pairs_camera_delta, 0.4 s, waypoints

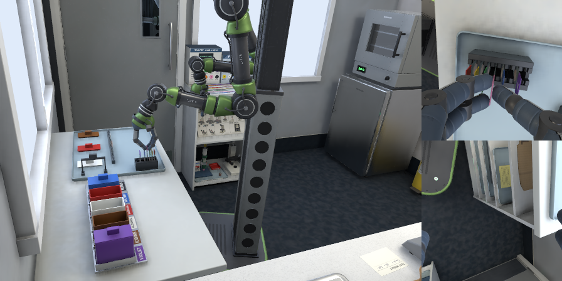R -105 -163 1779, -42 88 22, -84 -28 -46, 126, tips 0 -75 146, 12 74 147, -12 74 147. L -266 24 1415, 3 88 47, -93 20 -31, 0, tips 0 8 145, 12 -8 147, -12 -9 146. Base. Camera 746, 7 -90 -43

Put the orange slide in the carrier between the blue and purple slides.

R: position x=+0 y=+0 z=+0 index index_x=+0 index_y=+0 index_z=+0 middle middle_x=+0 middle_y=+0 middle_z=+0 | L: position x=-75 y=-43 z=+15 rotation rx=-0.6 ry=+0.8 rz=+1.5 grip=+13 thumb thumb_x=+0 thumb_y=+7 thumb_z=+0 index index_x=+0 index_y=-7 index_z=+0 middle middle_x=+0 middle_y=-6 middle_z=+1 | base forward=+0 left=+0 turn_left=+0.0
